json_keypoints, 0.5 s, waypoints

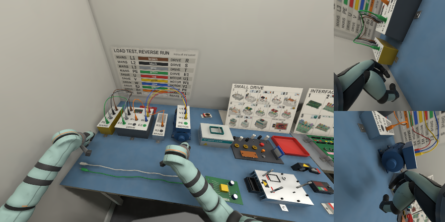R 393 -158 62, -10 -43 -90, 96 -28 3, 11, tips 15 23 91, 14 56 92, 6 37 62. L 519 366 64, 7 38 -92, -97 22 2, 10, tips 15 -23 90, 15 -55 91, 5 -36 62. Base. Head -7 36. Camera 132 -8 602, 74 -10 -66, -12 -99 1
{"right": {"points": [405.7, -105.9, 169.5, 378.8, -153.5, 61.7, 408.1, -162.2, 62.5], "thumb": [14.9, 23.2, 90.7], "index": [14.3, 55.9, 91.7], "middle": [5.6, 37.0, 62.2]}, "left": {"points": [510.7, 320.1, 174.7, 504.2, 369.5, 64.5, 533.2, 362.8, 63.8], "thumb": [14.6, -23.4, 90.4], "index": [14.5, -55.3, 91.1], "middle": [5.4, -36.2, 62.1]}, "base": [0.0, 0.0, 0.000], "head": [-0.121, 0.620]}

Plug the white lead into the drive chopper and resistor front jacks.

{"right": {"points": [410.4, -95.3, 142.2, 378.8, -149.7, 38.8, 408.5, -158.4, 38.9], "thumb": [14.8, 23.1, 90.7], "index": [14.3, 56.2, 91.6], "middle": [5.5, 37.0, 62.4]}, "left": {"points": [507.7, 312.6, 141.5, 508.8, 375.1, 37.9, 538.0, 367.4, 38.0], "thumb": [14.5, -22.6, 90.3], "index": [14.5, -55.2, 91.1], "middle": [5.4, -36.1, 62.2]}, "base": [0.1, 0.0, 0.000]}
